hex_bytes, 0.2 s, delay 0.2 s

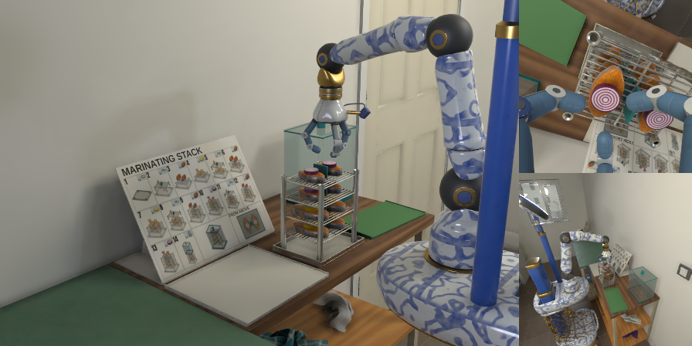R 179 449 1566, 1 100 0, -76 1 -65, 47, tips 0 -31 132, 28 15 133, -28 15 133. Base. Camera 704, 0 30 95, 100 1 0

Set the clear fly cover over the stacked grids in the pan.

8027FF7FB800800800ACA8007F480D800800800800800800800800800
